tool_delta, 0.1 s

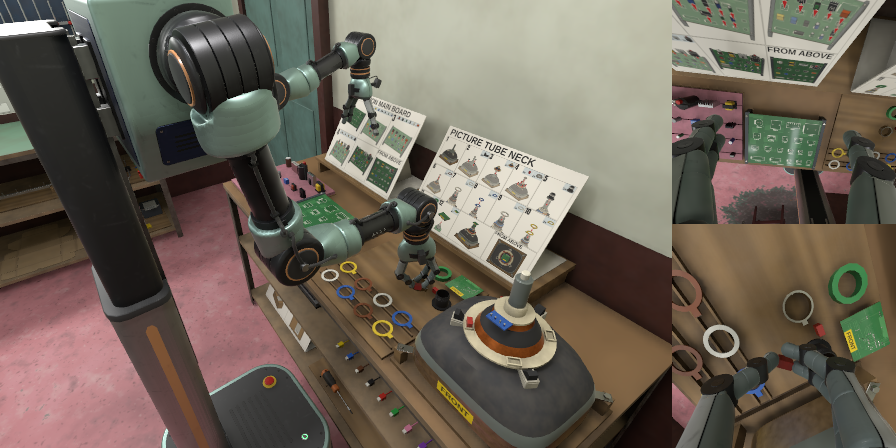R 176 682 737, 9 99 6, 98 -10 15, 7, tips 0 -14 145, 12 5 145, -12 16 147. L 60 437 1213, 0 100 0, 58 0 -81, 126, tips 0 75 145, 12 -74 147, -12 -74 147. Base. Camera 760, -2 56 83, 100 4 0

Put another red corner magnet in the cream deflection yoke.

R474525464500493521493t500503499i500500500m500496499 L500500500500500500500 B500500500
